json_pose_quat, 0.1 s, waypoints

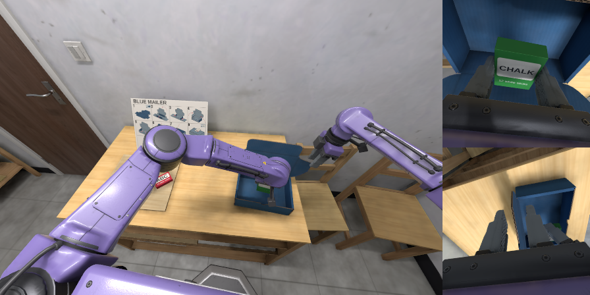R 570 -292 218, 0 14 -99, -100 3 0, 30. L 505 -121 113, 36 -4 -93, 13 99 1, 59. Base. Head 9 48. Camera 128 12 731, 66 10 -74, 16 -99 0
{"right": {"position": [0.570, -0.292, 0.218], "rotation": [0.048, -0.693, 0.718, 0.048], "gripper": 0.030}, "left": {"position": [0.505, -0.121, 0.113], "rotation": [0.186, 0.064, 0.980, -0.007], "gripper": 0.059}, "base": [0.000, 0.000, 0.000], "head": [0.157, 0.839]}

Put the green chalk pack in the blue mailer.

{"right": {"position": [0.570, -0.291, 0.218], "rotation": [0.046, -0.692, 0.719, 0.050]}, "left": {"position": [0.511, -0.160, 0.073], "rotation": [0.188, 0.047, 0.981, -0.006], "gripper": 0.057}, "head": [0.159, 0.830]}
